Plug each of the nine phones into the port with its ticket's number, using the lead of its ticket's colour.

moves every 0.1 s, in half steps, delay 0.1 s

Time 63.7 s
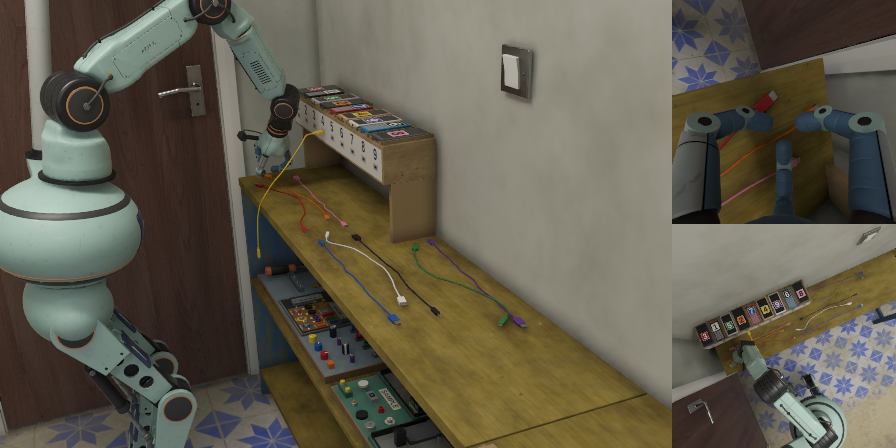C522 R441664762467585541539473588026t500479632i518511632m482511632e421540704

R499496480500496502500
R500500494
R500502500500500500500
hold
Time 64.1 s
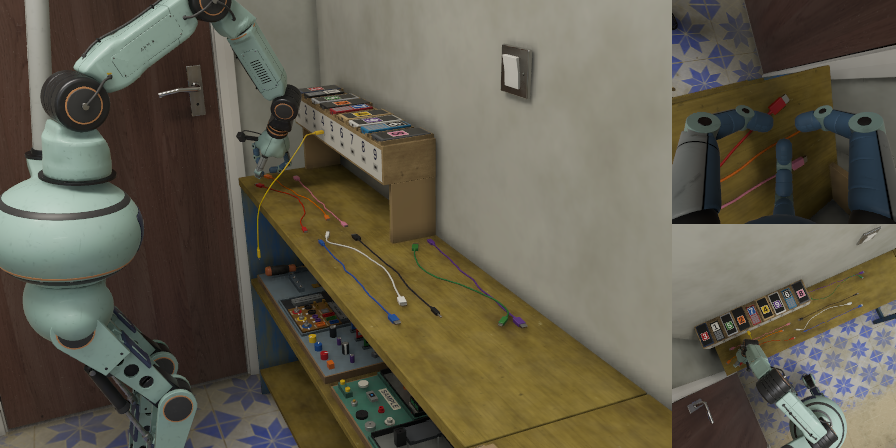C522 R440664760465585540538473589026t500479632i518511632m482511632e422539703

R500500500
hold
R498504502
R494510504500498500500
R490518507500496500500
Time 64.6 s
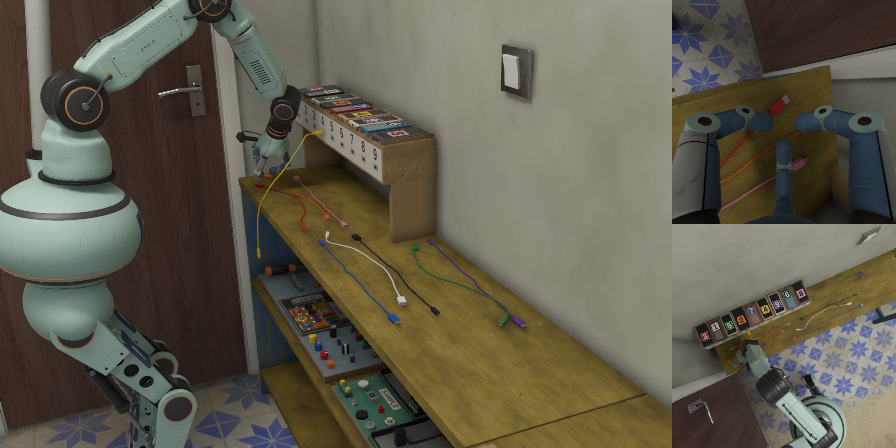C522 R440665760465585540538473589026t500479632i518511632m482511632e422540703

R489522509500496500500
R487526511500494500500
R485528511500494500500
R487528511500496500500
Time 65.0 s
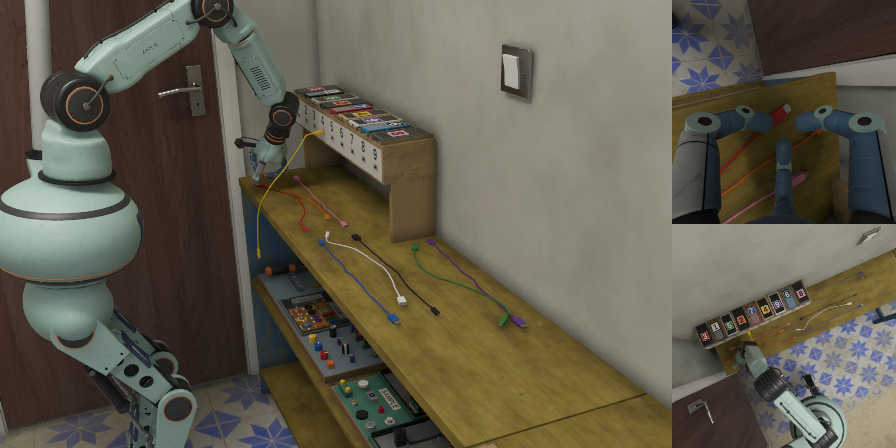C522 R437670762463585539534474590026t500479632i518511632m482511632e423544706

R491522509500498500500
R494516504500498500500
R498512502
R500508500
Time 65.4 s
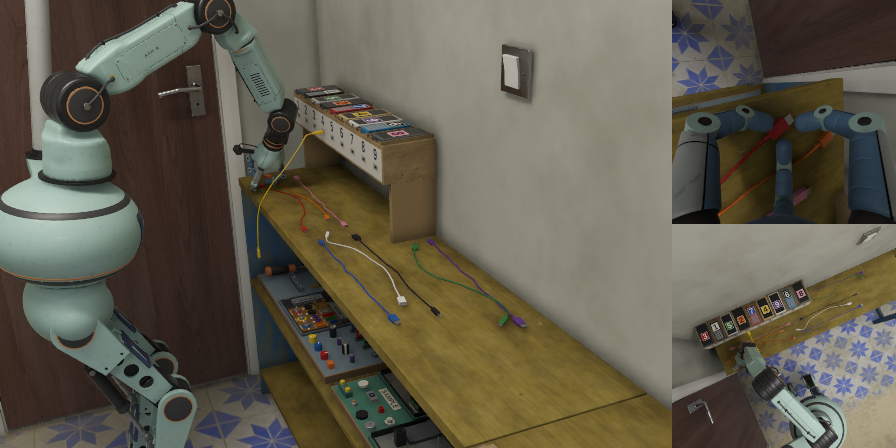C522 R435674763463585538533474591026t500479632i518511632m482511632e423547708

hold
R500502500
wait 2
Rt500505500i496498500m504498500
hold
